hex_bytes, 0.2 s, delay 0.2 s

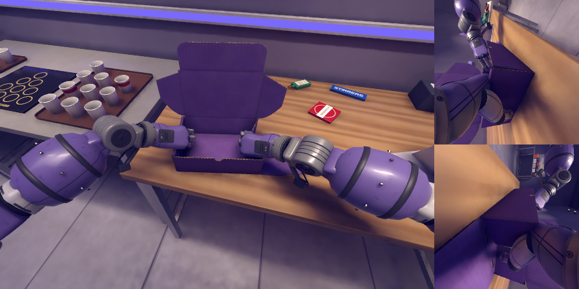R 103 446 398, 1 57 82, -100 1 1, 0, tips 17 38 121, 20 50 125, 5 47 125, -12 45 120. L -113 448 401, 3 74 67, -100 0 5, 5, tips 15 -38 123, 21 -58 124, 4 -59 123, -12 -59 122. Base. Head 0 49. Camera 474, 0 76 65, 100 0 0

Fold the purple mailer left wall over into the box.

800800800800800800FFF8008008008008008008008008008008008008227FC828800800800FFF7FD7F08008008008008008008007FF80E7F9800800800800800
